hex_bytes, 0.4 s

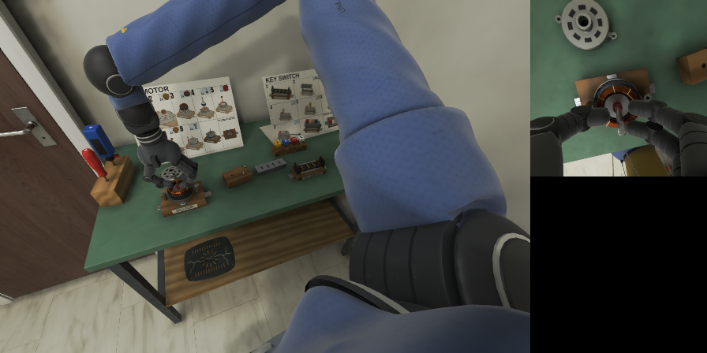R -282 484 473, 7 100 5, 99 -8 11, 22, tips 0 -23 159, 15 22 160, -15 22 160. Base. Camera 570, 0 69 73, 100 0 0

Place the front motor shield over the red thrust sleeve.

80F81E65A800800800DB1800800800800800800800800800800800800
